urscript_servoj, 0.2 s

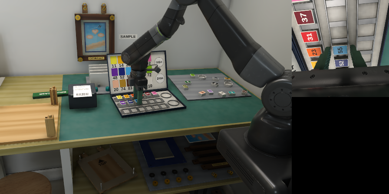R joints -42 59 73 0 48 126, 537 338 828, 0 0 -100, -99 -11 0, 43. Torso joints 487. Base. Camera -512 598 1382, 86 -25 -45, -25 -97 5
servoj([-0.7276, 1.0338, 1.2679, -0.0018, 0.8371, 2.1911])
rq_move(156)
set_torso([0.487])
set_base([0.000, 0.000, 0.0000])

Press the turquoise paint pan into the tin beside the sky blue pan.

servoj([-0.7219, 0.9976, 1.2765, -0.0017, 0.8649, 2.1767])
